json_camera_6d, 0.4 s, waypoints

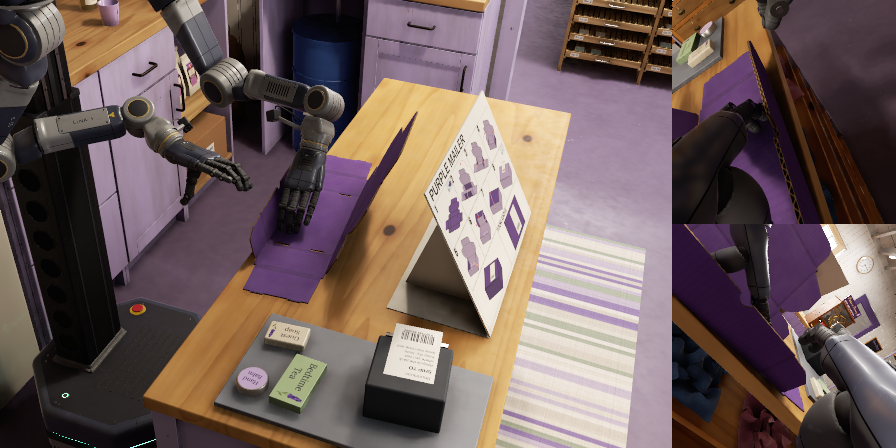R -245 -49 1507, 28 95 15, 86 -18 -48, 96, tips 15 -36 106, 21 130 107, 4 131 108, -12 131 104, -31 125 83. L -91 -29 1579, -12 79 59, 23 -56 80, 96, tips 16 34 108, 22 -130 107, 3 -127 111, -13 -131 104, -30 -124 85. Base. Camera 1810, 4 -81 -59
{"right": {"position": [-0.245, -0.049, 1.507], "rotation": [0.431, -0.262, 0.864, 0.859, -0.176, -0.481], "gripper": 0.096, "thumb": [0.015, -0.036, 0.106], "index": [0.021, 0.130, 0.107], "middle": [0.004, 0.131, 0.108], "ring": [-0.012, 0.131, 0.104], "little": [-0.031, 0.125, 0.083]}, "left": {"position": [-0.091, -0.029, 1.579], "rotation": [-0.966, -0.234, 0.113, 0.228, -0.561, 0.796], "gripper": 0.096, "thumb": [0.016, 0.034, 0.108], "index": [0.022, -0.130, 0.107], "middle": [0.003, -0.127, 0.111], "ring": [-0.013, -0.131, 0.104], "little": [-0.030, -0.124, 0.085]}, "base": [0.000, 0.000, 0.000]}

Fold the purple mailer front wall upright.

{"right": {"position": [-0.253, -0.030, 1.447], "rotation": [0.367, -0.299, 0.881, 0.928, 0.048, -0.370], "gripper": 0.096, "thumb": [0.014, -0.036, 0.106], "index": [0.021, 0.130, 0.107], "middle": [0.004, 0.131, 0.108], "ring": [-0.012, 0.131, 0.104], "little": [-0.030, 0.125, 0.084]}, "left": {"position": [-0.136, -0.040, 1.596], "rotation": [-0.947, -0.285, 0.149, 0.290, -0.555, 0.780], "gripper": 0.096, "thumb": [0.015, 0.036, 0.106], "index": [0.022, -0.130, 0.107], "middle": [0.005, -0.128, 0.109], "ring": [-0.013, -0.131, 0.104], "little": [-0.030, -0.125, 0.083]}, "base": [0.000, 0.000, 0.000]}
